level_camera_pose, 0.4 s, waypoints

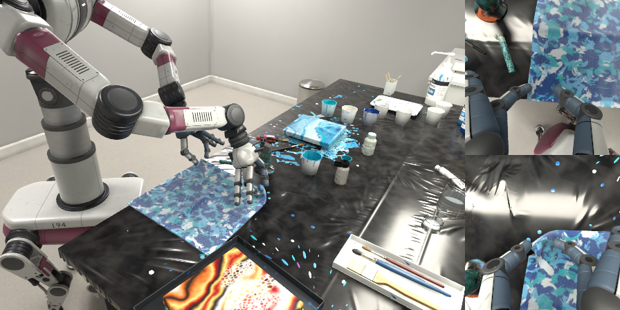R 102 599 814, 44 86 -26, -50 0 -86, 35, tips 0 -27 145, 23 103 129, 0 25 146, -23 103 129. L -95 597 975, 42 85 -33, -61 0 -79, 35, tips 0 27 145, 23 -101 131, 0 -25 146, -23 -102 129. Camera 1396, 1 51 86, 100 -3 0
R526650454544586474450500414035t500500500i500500500m500500500r500500500 L476649494542585467439500421035t500500500i500500500m500500500r500500500

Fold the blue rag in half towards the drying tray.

R529638456544586474450500414035i500501500 L477637495541585467439500421035i500498498
